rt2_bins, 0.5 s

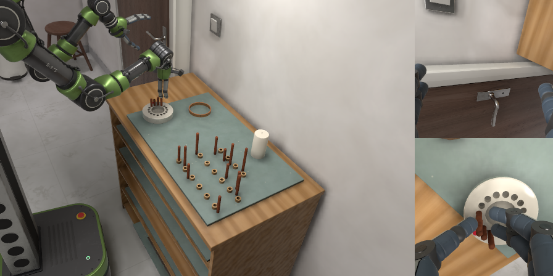R 610 92 972, -1 -2 -100, -45 -89 2, 14, tips 0 -16 146, 12 14 146, -12 15 147. L 576 328 1161, 91 19 -38, -37 -8 -93, 126, tips 0 75 145, 12 -74 147, -12 -74 147. Base. Camera 229 -1209 1825, 33 70 -63, 92 -37 6

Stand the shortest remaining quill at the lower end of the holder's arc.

0 155 41 137 129 128 114 227 128 128 128 128 128 128 128 128 128 128 128 128 128 128 128 0 128 128 128 128 128 128 128 128 128 128 128 128
